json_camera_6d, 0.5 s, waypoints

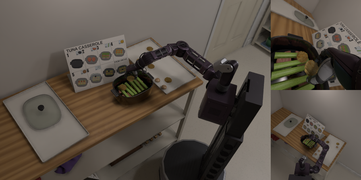R -34 -82 1794, -7 66 75, -99 -16 5, 33, tips 12 6 104, 12 66 106, 5 37 59, -8 34 52, -18 33 47. Base. Camera 1398, 6 -67 -74
{"arm": {"position": [-0.034, -0.082, 1.794], "rotation": [-0.156, 0.732, -0.663, -0.985, -0.165, 0.050], "gripper": 0.033, "thumb": [0.012, 0.006, 0.104], "index": [0.012, 0.066, 0.106], "middle": [0.005, 0.037, 0.059], "ring": [-0.008, 0.034, 0.052], "little": [-0.018, 0.033, 0.047]}, "base": [0.000, 0.000, 0.000]}

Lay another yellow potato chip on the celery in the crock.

{"arm": {"position": [-0.037, -0.052, 1.829], "rotation": [-0.152, 0.732, -0.664, -0.986, -0.162, 0.048], "gripper": 0.017, "thumb": [0.012, 0.009, 0.104], "index": [0.012, 0.062, 0.105], "middle": [0.005, 0.037, 0.059], "ring": [-0.008, 0.035, 0.051], "little": [-0.018, 0.034, 0.047]}, "base": [0.000, 0.000, 0.000]}
